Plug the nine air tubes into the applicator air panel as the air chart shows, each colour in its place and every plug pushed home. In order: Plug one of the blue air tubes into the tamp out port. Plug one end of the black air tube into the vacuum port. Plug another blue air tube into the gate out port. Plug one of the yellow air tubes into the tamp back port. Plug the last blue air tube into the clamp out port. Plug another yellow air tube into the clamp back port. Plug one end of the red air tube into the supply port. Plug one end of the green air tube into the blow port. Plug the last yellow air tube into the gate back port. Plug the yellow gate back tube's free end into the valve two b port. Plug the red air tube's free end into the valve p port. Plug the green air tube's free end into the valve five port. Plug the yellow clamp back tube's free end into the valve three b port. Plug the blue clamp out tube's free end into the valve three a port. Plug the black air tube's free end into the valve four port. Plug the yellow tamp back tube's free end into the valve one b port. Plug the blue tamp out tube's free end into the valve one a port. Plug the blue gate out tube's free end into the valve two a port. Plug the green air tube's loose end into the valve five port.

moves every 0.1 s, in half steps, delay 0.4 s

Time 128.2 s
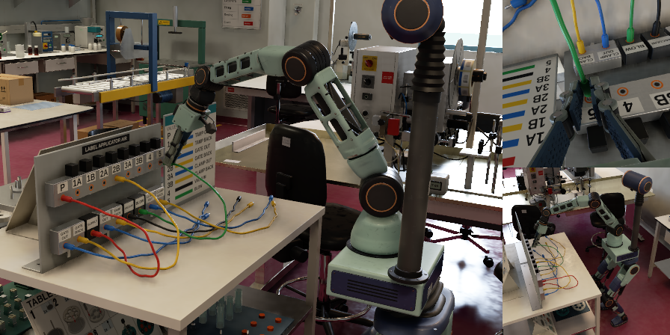C515 R443618713459589520457500410013e533536638

R476498512
R484498506505500505500
R491496504501500502500
R498496499501500498500
R503496497
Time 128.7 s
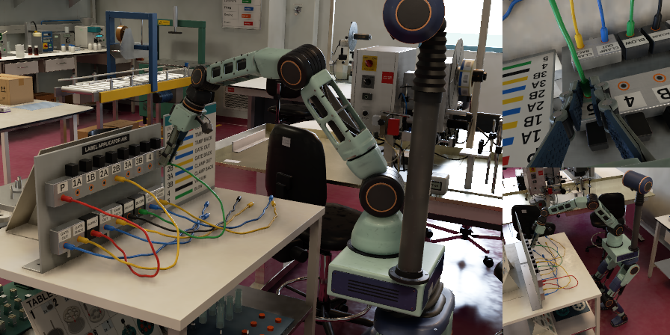C515 R440619715458589519457499410013e531538640

R505496495
hold
R505496495498498499500
hold
hold
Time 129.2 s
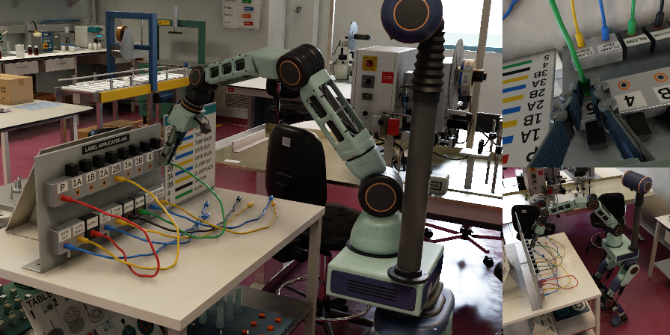C515 R440619715459589520457500410013e531538640

R502498499500500500500
hold
hold
hold
R500498500
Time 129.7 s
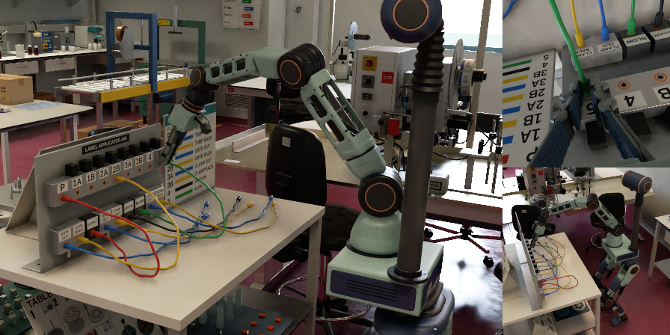C515 R440619715458589520457500410013e531538640

hold
hold
hold
R500500500500500500513
hold
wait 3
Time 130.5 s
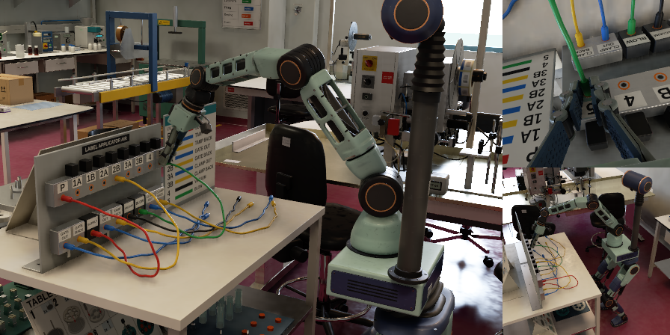C515 R440619715458589520457500410013e531538640

R511486497500502500500
R525464490498504499500
R553454502498514501500
R584464525495524503500
R604480543495530503500
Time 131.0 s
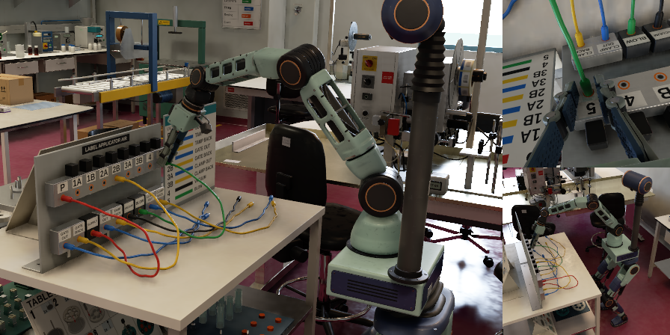C515 R440619715458589520457500410026e531538640

R610492553495532503500
R611504555495534503500
R611514555495534503500
R610522553495534503500
R608526552495534503500
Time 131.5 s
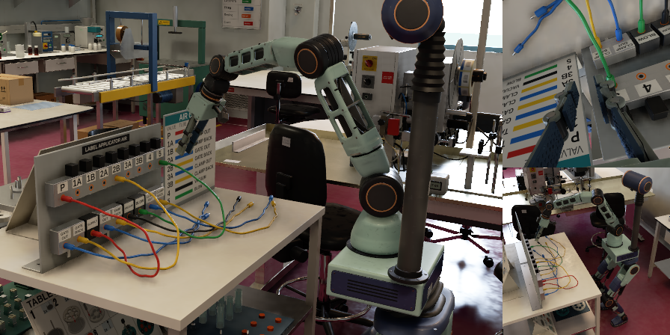C515 R457610719460588524443497418026e542531636

R607530554497534503500
R608532552497534503500e512498508
R606538552496534505500e505500512
R602550551496536505500
R591568546499536504500
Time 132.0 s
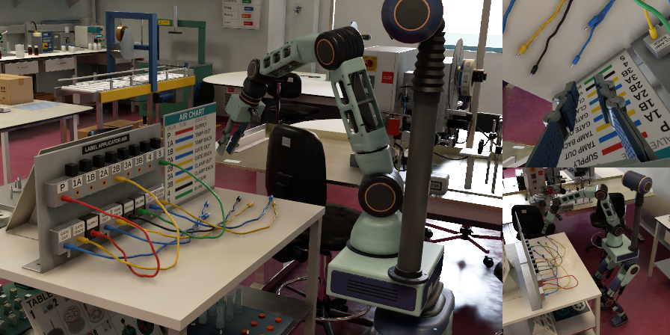C515 R485613732465588532422492437026e553526637

R575582537499534504500
R564598532501534504500
R552602529501532504500
R542594522501526504500
R529572514501520504500
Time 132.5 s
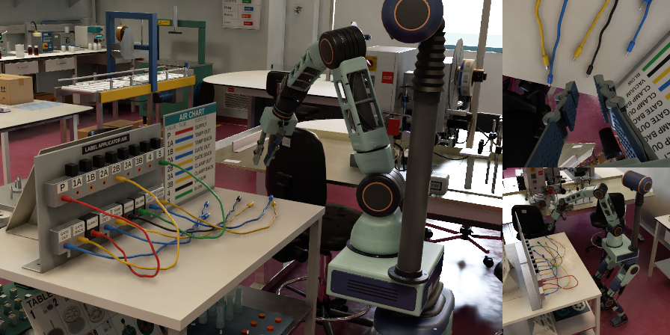C515 R516626747473588540406485469026e555526642

R517542507499512502500
R506518502
hold
hold
hold
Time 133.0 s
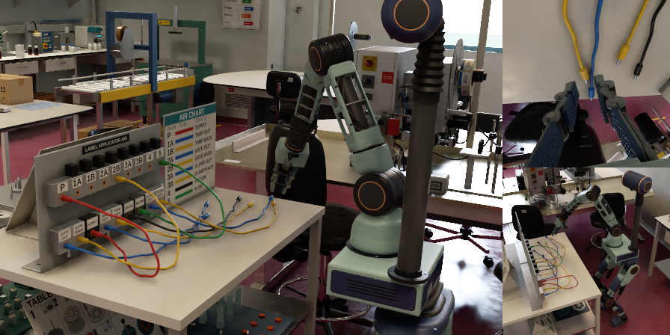C515 R529651754481587546402481495026e550532655

hold
R495510511500500500497
R492522523
R491528525500498500497
R494526521
R493522517502500501500
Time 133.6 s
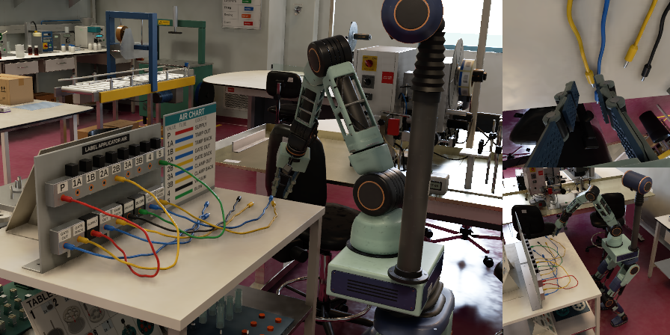C515 R530653754482587546402481497026e550533656

R492522512
R495520511
R497520512500500500477
R494512507
R494504500
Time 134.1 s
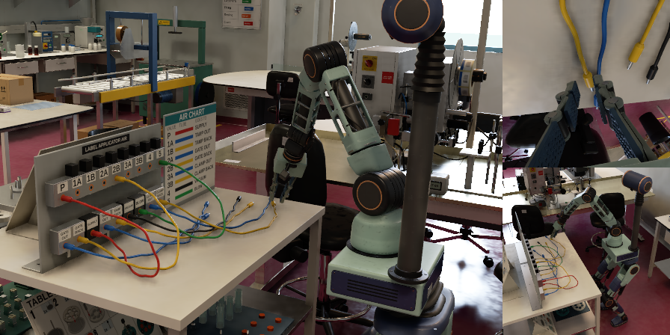C515 R528660760481587546402481497023e548537663

hold
hold
hold
R501476498500496500500
R500448494501492498500
